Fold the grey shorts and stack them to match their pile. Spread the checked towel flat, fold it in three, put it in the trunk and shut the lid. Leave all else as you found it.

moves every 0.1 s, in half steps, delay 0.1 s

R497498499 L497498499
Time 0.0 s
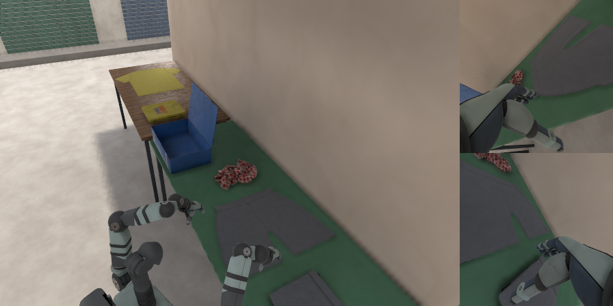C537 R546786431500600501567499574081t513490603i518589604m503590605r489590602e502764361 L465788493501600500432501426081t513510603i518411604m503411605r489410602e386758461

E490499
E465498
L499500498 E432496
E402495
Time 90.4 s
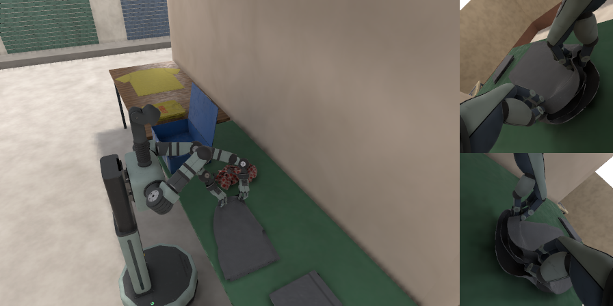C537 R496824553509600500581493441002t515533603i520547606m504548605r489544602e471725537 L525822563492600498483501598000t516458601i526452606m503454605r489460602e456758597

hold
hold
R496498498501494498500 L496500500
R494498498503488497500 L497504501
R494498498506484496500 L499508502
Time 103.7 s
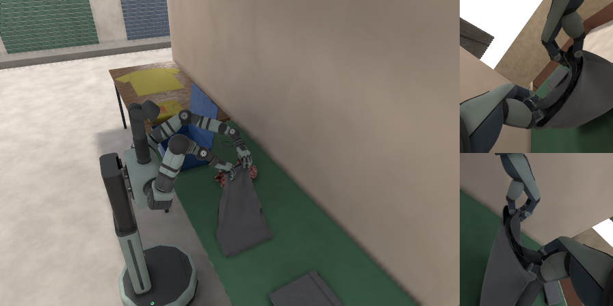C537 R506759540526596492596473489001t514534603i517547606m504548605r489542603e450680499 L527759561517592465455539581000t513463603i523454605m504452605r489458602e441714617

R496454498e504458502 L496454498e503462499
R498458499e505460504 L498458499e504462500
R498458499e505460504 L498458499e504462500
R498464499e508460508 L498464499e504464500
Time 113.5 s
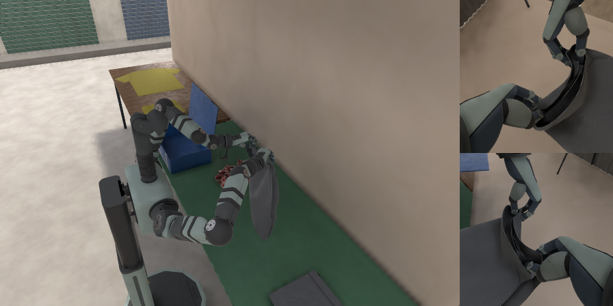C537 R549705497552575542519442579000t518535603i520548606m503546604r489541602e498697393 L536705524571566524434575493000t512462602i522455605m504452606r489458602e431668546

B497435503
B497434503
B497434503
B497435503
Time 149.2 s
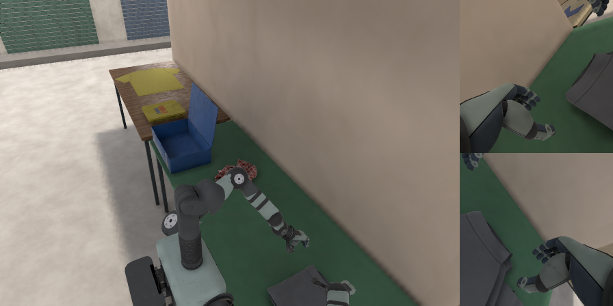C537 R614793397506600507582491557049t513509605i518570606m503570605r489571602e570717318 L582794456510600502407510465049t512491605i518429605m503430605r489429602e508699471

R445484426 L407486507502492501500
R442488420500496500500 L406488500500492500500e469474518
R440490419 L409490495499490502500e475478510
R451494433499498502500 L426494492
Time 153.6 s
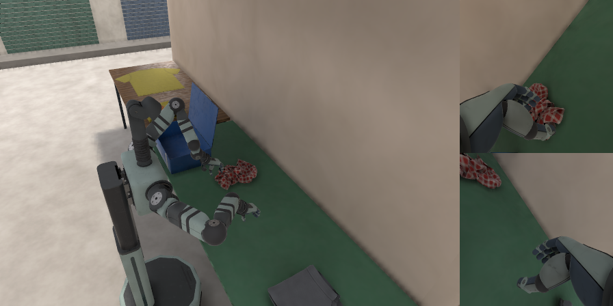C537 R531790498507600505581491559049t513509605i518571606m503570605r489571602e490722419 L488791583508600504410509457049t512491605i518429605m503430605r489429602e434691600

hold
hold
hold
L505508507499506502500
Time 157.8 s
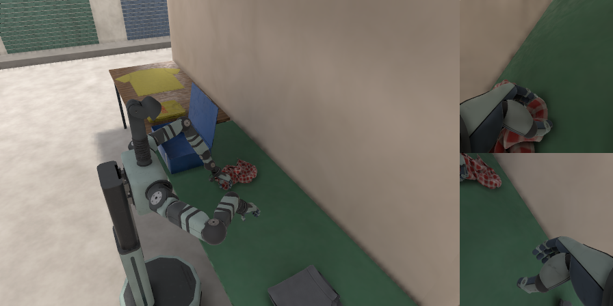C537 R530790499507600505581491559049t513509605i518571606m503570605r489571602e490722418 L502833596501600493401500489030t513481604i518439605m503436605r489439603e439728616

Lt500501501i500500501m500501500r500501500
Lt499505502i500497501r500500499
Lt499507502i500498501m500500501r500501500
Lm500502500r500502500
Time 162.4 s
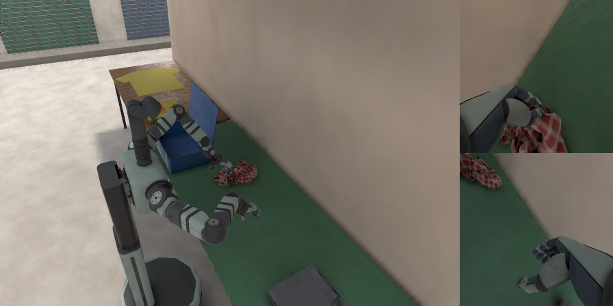C537 R530790499507600505581491559049t513509605i518571606m503570605r489571602e490722419 L505802594507600496401506487000t510457601i516455605m503452605r489457602e430707616

L506424496504496487500i501514493
L507424495504496487500
L508424493504496487500t503482490i494511494
L508424493504496487500i493510495
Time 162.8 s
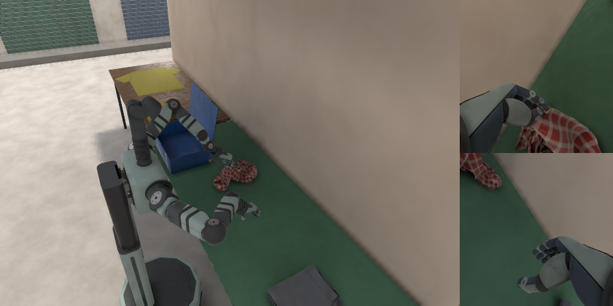C537 R530790499507600505581491559049t513509605i518571606m503570605r489571602e490722419 L507786593517599499403517485000t513457600i522456604m503453605r489457602e425698615

L508426493506496487500i495512494
L508426493506498487500i499514493
L509424491504498487500r500501500e479472488
L508424493504496487500e481474488
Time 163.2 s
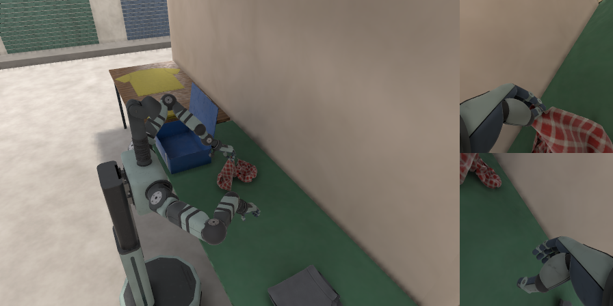C537 R531790499507600505581491559049t513509605i518571606m503570605r489571602e490722419 L510770592526596503405526484000t512456601i519455604m503452605r489457603e420690611

L508424493504496487500
L506424492504496487500
L505426489504496487500
L507426490504496484500
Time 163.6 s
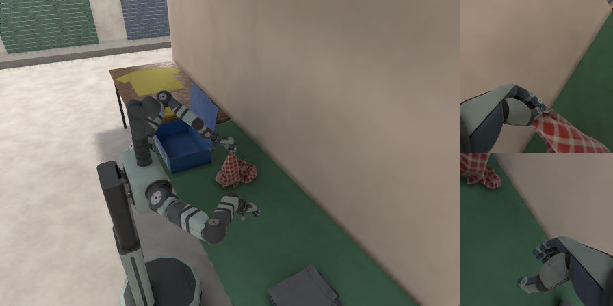C537 R530790499507600505581491559049t513509605i518571606m503570605r489571602e490722419 L512756590534594507408535482000t513456601i520455604m503452605r489458603e417685609

L507426490504496482500
L507426490504496482500
L507426490504496482500i497513494
L507424490504498484500m501508496
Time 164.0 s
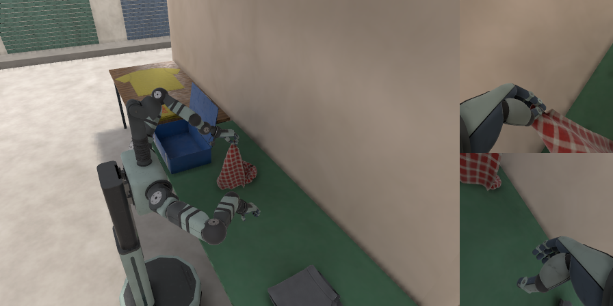C537 R530790499507600505581491559049t513509605i518571606m503570605r489571602e490722419 L514738588547588511414548480000t513456601i520456604m503452605r489458603e412678603

L507424490504498484500
L505426489504496482500e490486484
L506426487504496482500
L508426488504496484500
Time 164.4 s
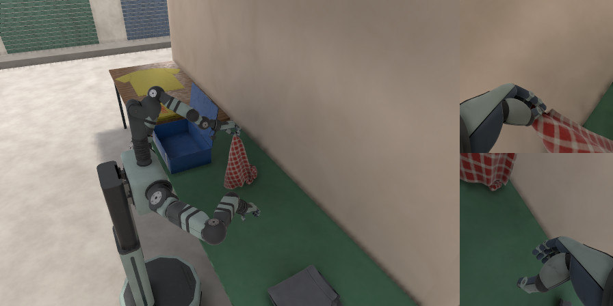C537 R530790499507600505581491559049t513509605i518571606m503570605r489571602e490722419 L516724586555582514420557480000t513456601i520456605m504452605r489458603e410675601

L508426488504496484500
L505430489504496484500
L505438489505498485500
L504448491504498487500
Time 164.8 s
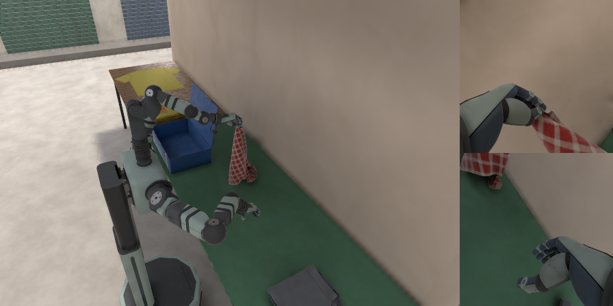C537 R531790499507600505581491559049t513509605i518571606m503570605r489571602e490722419 L519709583564575518428566480000t513456601i520456605m504452605r489458603e408672596

L503460495503498490500
L499474497
hold
hold
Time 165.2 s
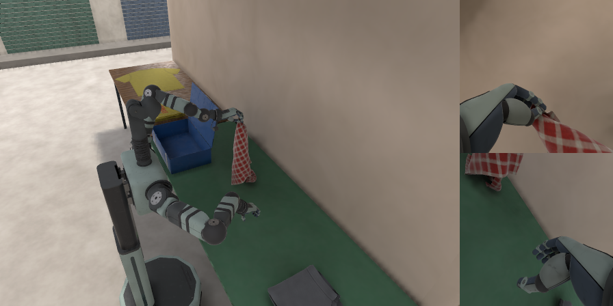C537 R531790499507600505581491559049t513509605i518571606m503570605r489571602e490722419 L520702582568571520432571480000t513456601i520456605m504452605r489458602e407670593

hold
hold
hold
hold
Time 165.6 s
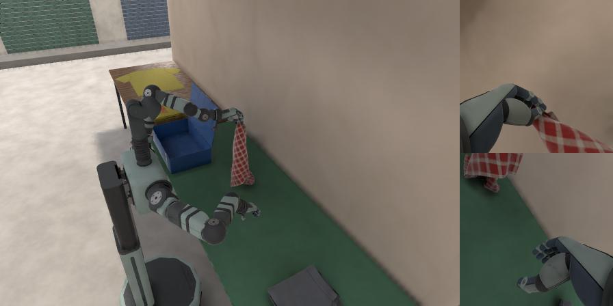C537 R531790499507600505581491559049t513509605i518571606m503570605r489571602e490722419 L520702582568571520432571480000t513456601i520456605m504452605r489458602e407670593

L495500502
hold
hold
hold
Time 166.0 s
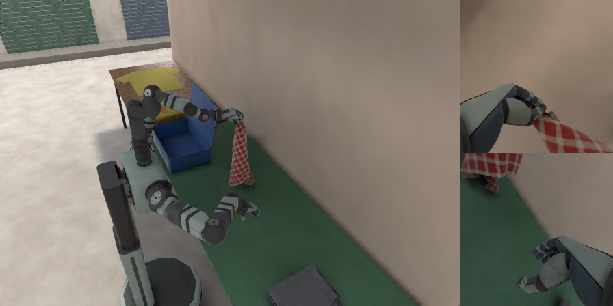C537 R531790499507600505581491559049t513509605i518571606m503570605r489571602e490722419 L520702582568571520432571480000t513456601i520456605m504452605r489458602e407670593

hold
hold
hold
hold
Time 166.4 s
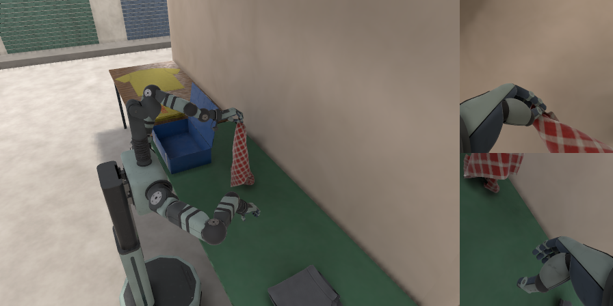C537 R531790499507600505581491559049t513509605i518571606m503570605r489571602e490722419 L520702582568571520432571480000t513456601i520456605m504452605r489458602e407670593

hold
hold
hold
hold
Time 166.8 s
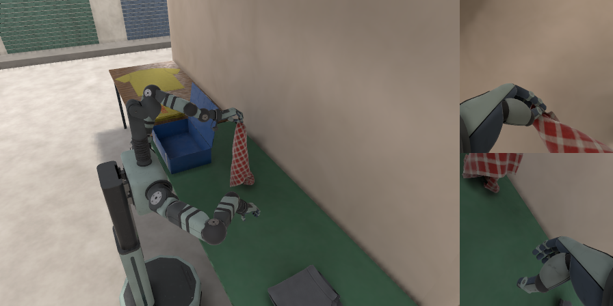C537 R531790499507600505581491559049t513509605i518571606m503570605r489571602e490722419 L520702582568571520432571480000t513456601i520456605m504452605r489458602e407670593

hold
hold
hold
hold
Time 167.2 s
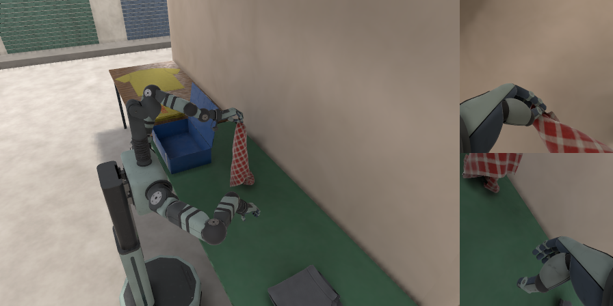C537 R531790499507600505581491559049t513509605i518571606m503570605r489571602e490722419 L520702582568571520432571480000t513456601i520456605m504452605r489458602e407670593

hold
hold
hold
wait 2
Le496492480
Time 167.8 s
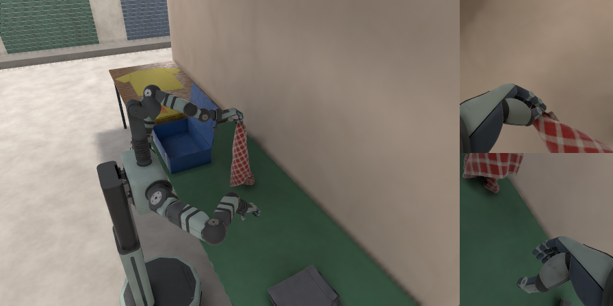C537 R531790499507600505581491559049t513509605i518571606m503570605r489571602e490722419 L520702582568571520432571480000t513456601i520456605m504452605r489458602e407670593

Le492480458
Le489476445
L496496500e491478442
Le493482438
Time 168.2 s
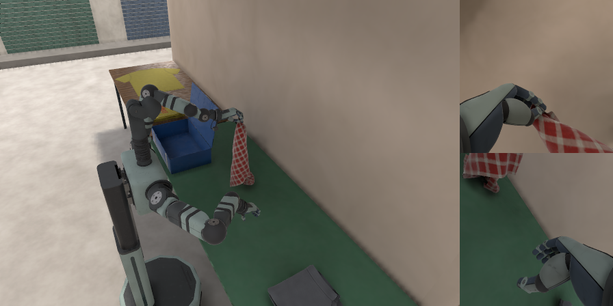C537 R531790499507600505581491559049t513509605i518571606m503570605r489571602e490722419 L520702582568571520432571481000t513456601i520456605m504452605r489458602e404666582

L495496502498504499500e492490462
L491492500499510497500
L487488500499518497500
L485486499499526497500
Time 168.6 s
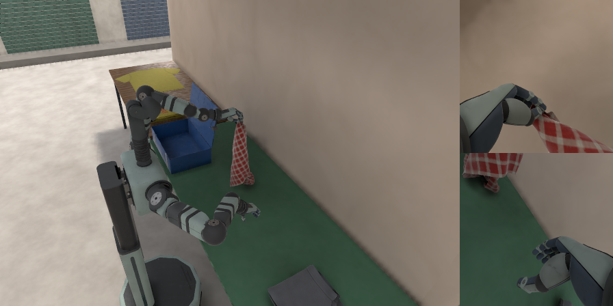C537 R531790498507600505581491559049t513509605i518571606m503570605r489571602e490722419 L519702581569571517432571483000t513456601i520456605m504452605r489458602e402664578

L483486498499532497500
L483484494499534497500
L484482492499536497500
L484480492499538497500
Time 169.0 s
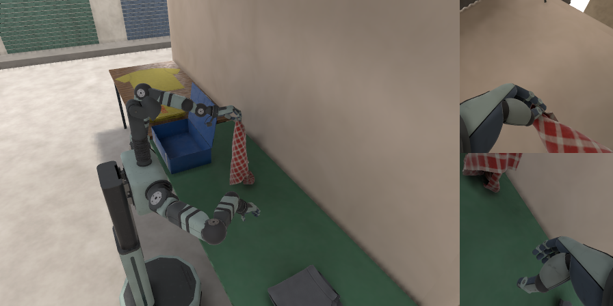C537 R530790499507600505581491559049t513509605i518571606m503570605r489571602e490722419 L517699580572570502430572497000t513456601i520456604m504452605r489458602e396667590

L483482494499538497500
L485482495499538497500
L485484495499538497500
L486484493499536497500
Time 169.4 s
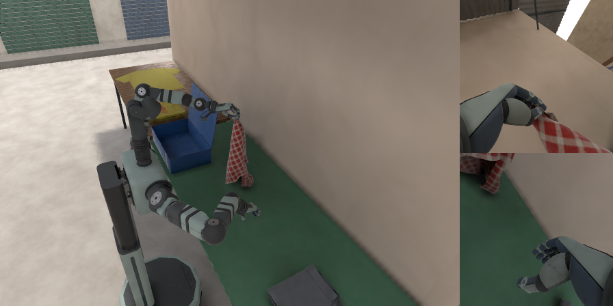C537 R530790499507600505581491559049t513509605i518571606m503570605r489571602e490722419 L514694578570568480434573518000t513456601i520456604m504452605r489458602e394674604

L487482491499536497500m500509496
L487482491499538497500
L487484491499538497500
L488486492499538497500
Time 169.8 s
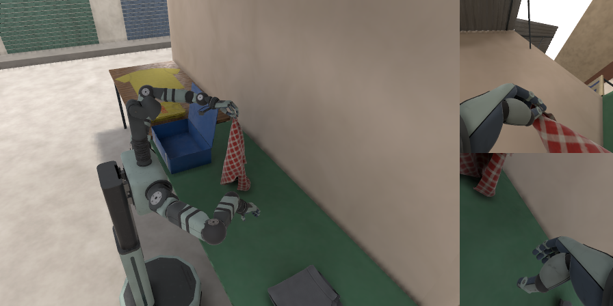C537 R530790499507600505581491559049t513509605i518571606m503570605r489571602e490722419 L511691575563567462442574535000t513456601i520456604m503452605r489458602e398680610

L489486490498536499500
L491486491498536499500
L489486490498538499500
L489486490498538499500
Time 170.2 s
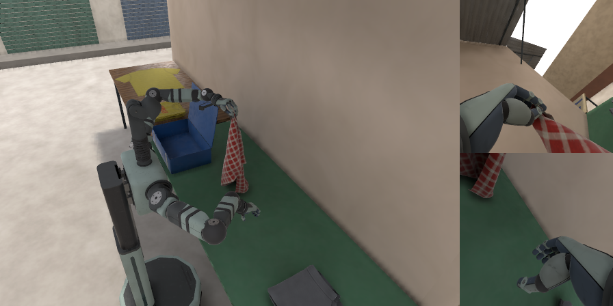C537 R530790499507600505581491559049t513509605i518571606m503570605r489571602e490722419 L509688573551566446454575548000t513456601i520456604m503452605r489458602e407686614

L490486488498538499500
L490486488498536499500
L492488489498536499500
L491488487498538499500
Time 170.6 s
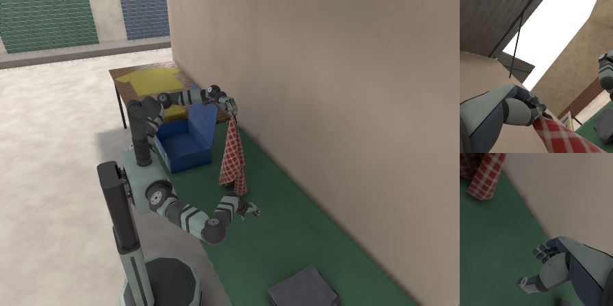C537 R530790499507600505581491559049t513509605i518571606m503570605r489571602e490722419 L507686571537566434467575557000t513456601i520456604m503452605r489458602e417693616

L493488487498538499500
L493488487500536500500
L492490489500534500500
L490490488498532499500
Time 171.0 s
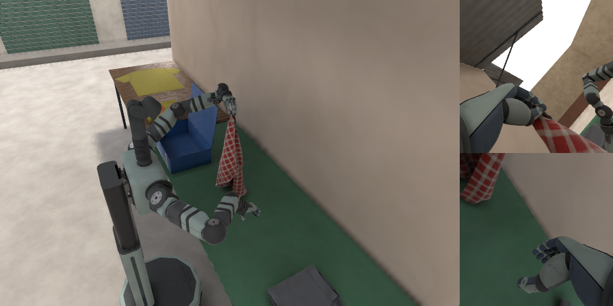C537 R531790499507600505581491559049t513509605i518571606m503570605r489571602e490722418 L506683568516565426485576564000t513456601i520456604m503452605r489458602e439708609

L489490490499528497500
L490492493499522497500
L491494496498514499500
hold
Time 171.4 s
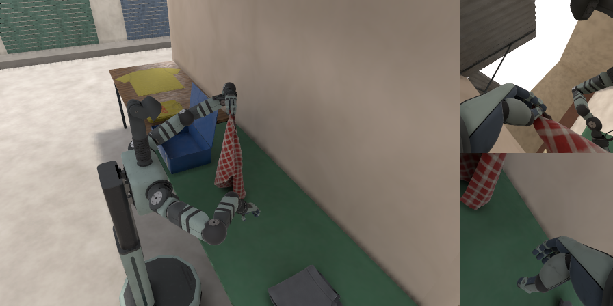C537 R531790499507600505581491559049t513509605i518571606m503570605r489571602e490722418 L505682567503564424498576564000t512456601i520456604m503452605r489458602e446710601

L494498499500502500500
hold
hold
hold
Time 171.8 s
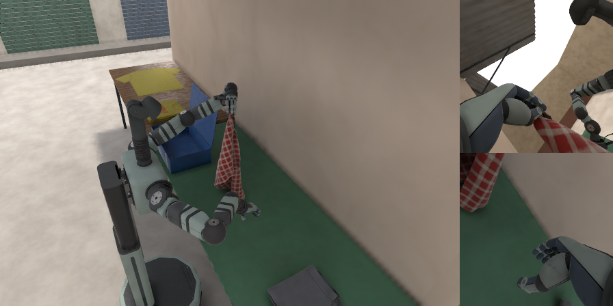C537 R531790499507600505581491559049t513509605i518571606m503570605r489571602e490722418 L505682567501564423498577564000t512456601i520456604m503452605r489458602e447710600

hold
hold
L491500500
hold
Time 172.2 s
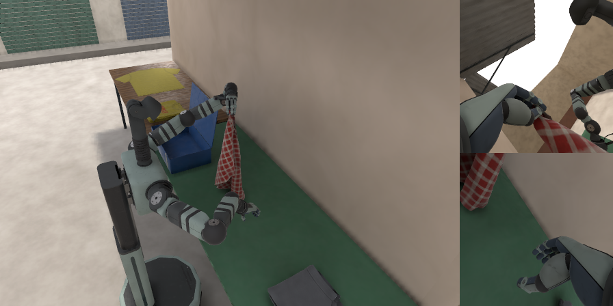C537 R531790499507600505581491559049t513509605i518571606m503570605r489571602e490722418 L505682566501564423498577564000t512456601i520456604m503452605r489458602e446710600

L491500500
hold
hold
hold
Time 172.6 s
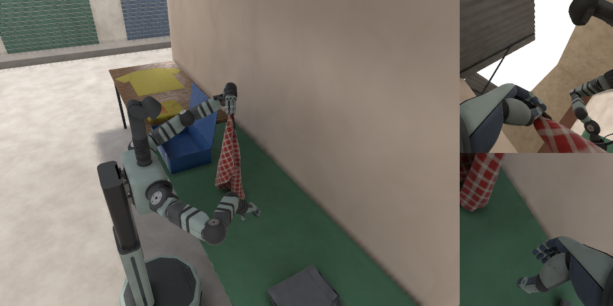C537 R531790499507600505581491559049t513509605i518571606m503570605r489571602e490722418 L504682566501564423498577564000t512456601i520456604m503452605r489458602e446710601

hold
hold
hold
hold
